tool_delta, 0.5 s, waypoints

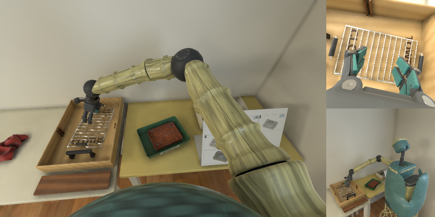R -439 660 554, -39 92 0, 10 4 99, 79. Base. Head -4 47. Camera 768, 0 73 68, 100 0 0

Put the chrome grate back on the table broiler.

R500496584499502491500 E500501
